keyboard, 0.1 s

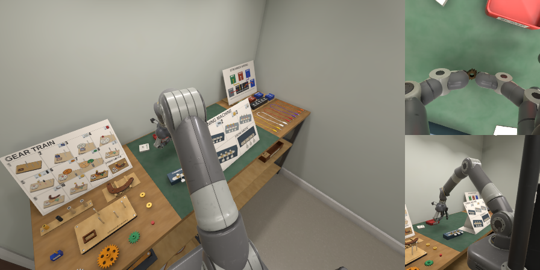R -222 687 723, -15 97 17, 59 -5 80, 8, tips 0 -17 158, 30 100 174, 0 14 160, -30 104 172. Base. Camera 766, 0 65 76, 100 0 0

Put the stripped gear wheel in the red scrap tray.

> a6 r1 w22 i1 e6 j1 x8 ring 0 -1 1
